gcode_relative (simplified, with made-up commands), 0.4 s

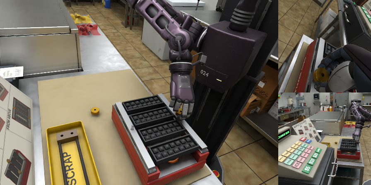R 386 34 115, -1 0 -100, 63 78 -1, 20, tips 11 23 104, 21 56 106, 5 55 105, -8 34 52, -17 33 47. Base. Camera 797 207 484, -62 -51 -60, -70 71 11

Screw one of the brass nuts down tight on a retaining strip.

G91 G1 X0.4 Y0.6 Z0.2 A-0.2 B-0.2 C-44.2 S6.2
M100 (thumb) -1.2 -12.1 5.3
M100 (index) 1.4 6.9 2.4
M100 (middle) 0.3 6.8 2.6
M100 (ring) -0.9 -0.2 -2.3
M100 (little) -0.6 1.1 -3.2
